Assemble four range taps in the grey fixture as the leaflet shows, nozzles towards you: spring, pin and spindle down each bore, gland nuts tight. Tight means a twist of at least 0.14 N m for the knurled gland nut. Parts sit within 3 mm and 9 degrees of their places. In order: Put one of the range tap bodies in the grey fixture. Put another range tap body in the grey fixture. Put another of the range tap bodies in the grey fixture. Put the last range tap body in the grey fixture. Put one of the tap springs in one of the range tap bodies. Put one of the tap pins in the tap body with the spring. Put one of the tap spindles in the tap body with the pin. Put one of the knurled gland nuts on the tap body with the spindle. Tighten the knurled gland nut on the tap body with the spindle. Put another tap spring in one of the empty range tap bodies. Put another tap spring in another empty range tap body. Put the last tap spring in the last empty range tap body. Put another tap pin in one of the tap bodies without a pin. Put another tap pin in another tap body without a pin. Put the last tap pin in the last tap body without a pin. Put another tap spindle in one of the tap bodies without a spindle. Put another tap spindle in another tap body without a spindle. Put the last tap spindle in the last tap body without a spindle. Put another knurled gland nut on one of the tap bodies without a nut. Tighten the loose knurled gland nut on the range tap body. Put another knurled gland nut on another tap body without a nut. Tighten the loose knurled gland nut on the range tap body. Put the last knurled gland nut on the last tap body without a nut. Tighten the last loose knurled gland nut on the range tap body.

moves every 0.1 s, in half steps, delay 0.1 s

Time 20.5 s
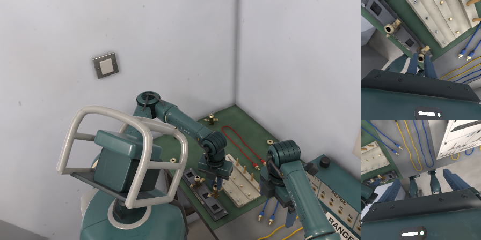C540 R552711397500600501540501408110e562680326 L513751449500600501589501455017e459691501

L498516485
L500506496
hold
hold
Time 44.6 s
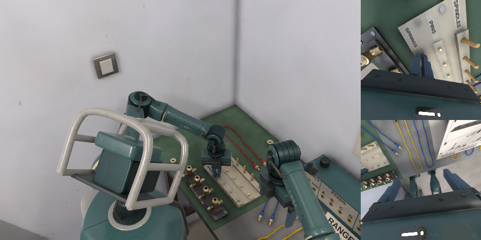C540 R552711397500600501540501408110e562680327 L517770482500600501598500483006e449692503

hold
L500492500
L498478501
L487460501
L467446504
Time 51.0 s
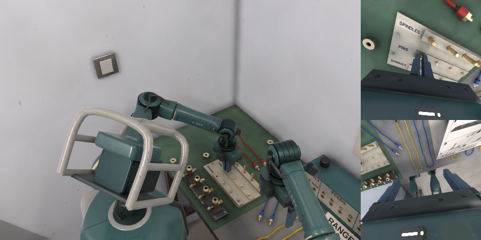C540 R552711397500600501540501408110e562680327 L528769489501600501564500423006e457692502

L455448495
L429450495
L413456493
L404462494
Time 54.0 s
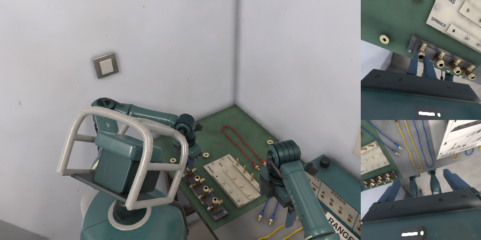C540 R552711397500600501540501408110e562680327 L490758485501600501564500423017e417693500

L500498500
hold
L510490501500500500508
L527476505
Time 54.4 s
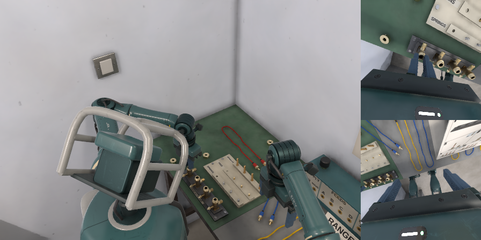C540 R552711397500600501540501408110e562680327 L490757485501600501564500423014e417693500

L553468509500498500500
L580476514500496500500e582474515
L598486517500494500500e598470514
L603494518500492500500e606474507
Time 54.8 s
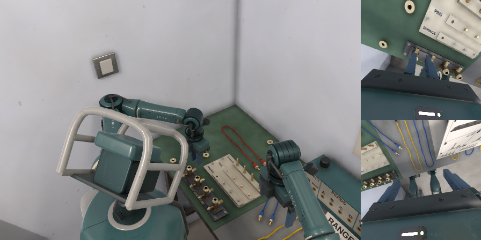C540 R552711397500600501540501408110e562680327 L500752487501600501565500424022e427690503

L603500518500492500500e602480500
L604502520500492500500
L599506518502494499500
L593512517502496499500
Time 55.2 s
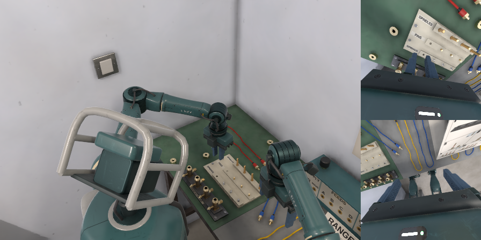C540 R552711397500600501540501408110e562680327 L521752491500600500569500428022e449686503

L572520514502496499500
L550524511
L526520507
L509510504
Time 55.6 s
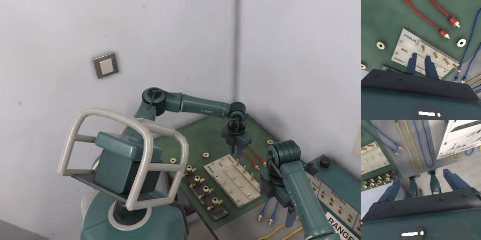C540 R552711397500600501540501408110e562680327 L537755494500600501572501430022e464687500

hold
L500500500
hold
L500508500
L500520500
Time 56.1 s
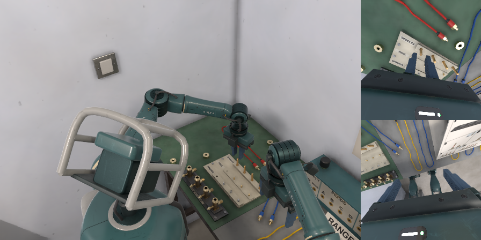C540 R552711397500600501540501408110e562680327 L539757494500600501571501430022e465687499

L498528501
L498530501
L498524501
L500516500
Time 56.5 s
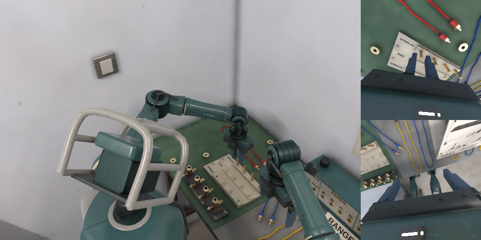C540 R552711397500600501540501408110e562680327 L538762495500600501571501430022e466689499

L500510500
hold
hold
L500498500500500500478
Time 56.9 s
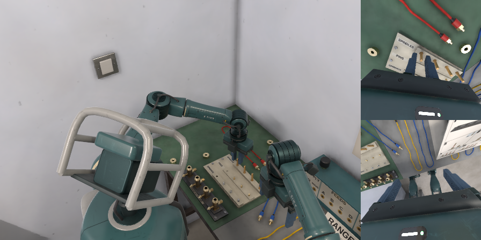C540 R552711397500600501540501408110e562680327 L538764495500600501571501430022e466690499

hold
hold
L500500500
L500498500
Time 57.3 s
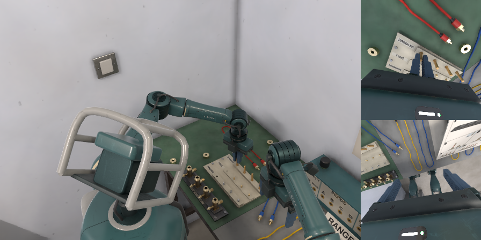C540 R552711397500600501540501408110e562680327 L538764495500600501571501430007e466690499

L500484500
L502466499
L500456500
L497456499e491476501
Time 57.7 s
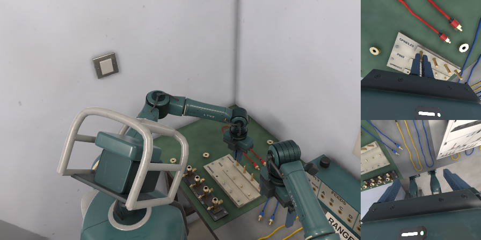C540 R552711397500600501540501408110e562680327 L538760494500600501571501430006e466689499

L481454496
L461454491
L433460488
L412468484498500501500
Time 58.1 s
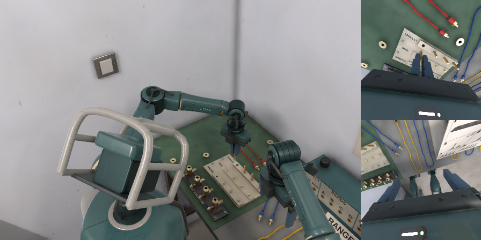C540 R552711397500600501540501408110e562680327 L534751494501600502571501430006e461685501

L401474482
L398480481
L394486481
L397490482
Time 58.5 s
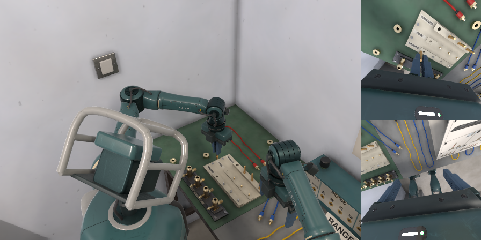C540 R552711397500600501540501408110e562680327 L515745490501600501571500430006e441685503

L402494483
L412502484
L436514488
L462522493
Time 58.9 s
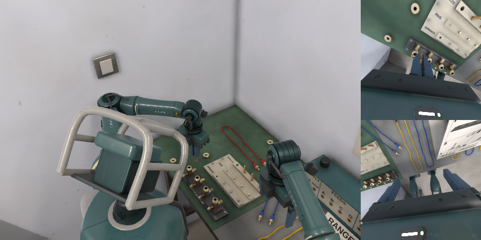C540 R552711397500600501540501408110e562680327 L495744486501600501571500430006e421691501

L483516496
hold
L500502500
hold
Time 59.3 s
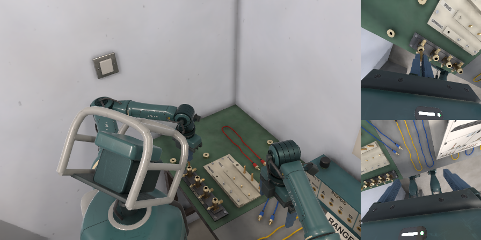C540 R552711397500600501540501408110e562680327 L490747485500600501571500430006e416693500

hold
L500504500
L500510500
L499512498
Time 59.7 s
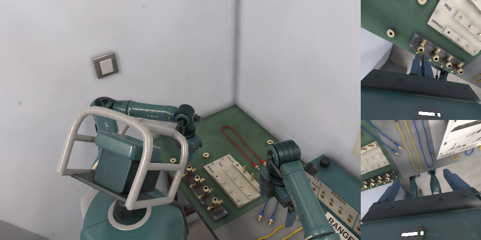C540 R552711397500600501540501408110e562680327 L490747485500600501571500430006e417693500

L499510498
L500510500
L500510500
L500510500
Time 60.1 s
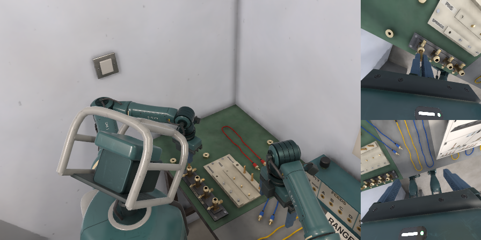C540 R552711397500600501540501408110e562680327 L490749485500600501571501430006e417693500

L500510500
L500512500
L500510500
L500510500
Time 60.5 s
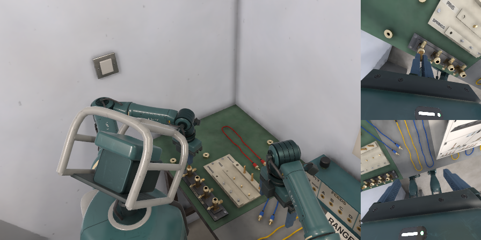C540 R552711397500600501540501408110e562680327 L490752485500600501571501430006e417693500

L500510500
L500512500
L500510500
L500500500
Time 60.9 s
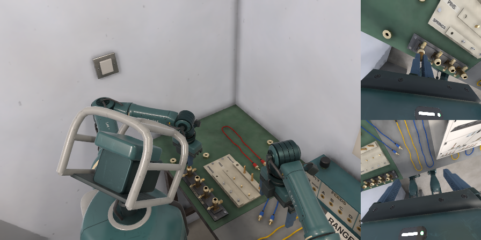C540 R552711397500600501540501408110e562680327 L490754485500600501571500430006e417693500

hold
hold
hold
hold
